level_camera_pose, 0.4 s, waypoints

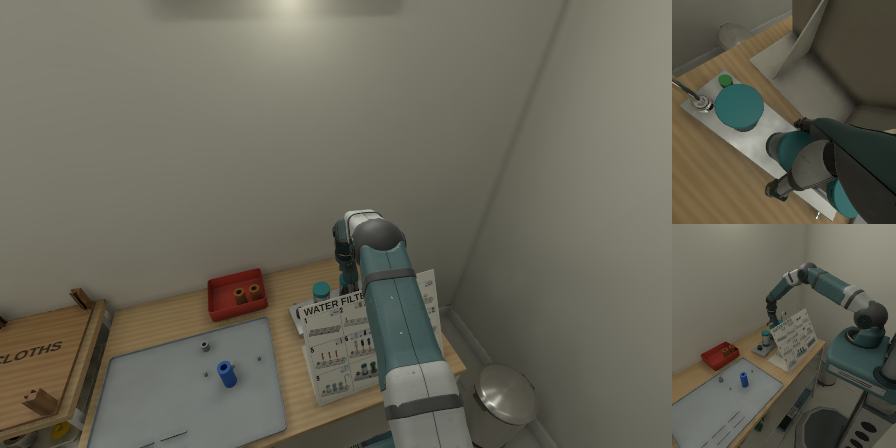R 30 811 726, -23 80 56, 30 60 -74, 96, tips 12 25 127, 26 138 103, 4 145 110. Base. Camera 940, 0 62 78, 100 0 0
R507703431477580556530560426096t500500500i500500500m500500500 B500500500

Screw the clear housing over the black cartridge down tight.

R507702431469580552541560431096t501496501i500503497m500501500
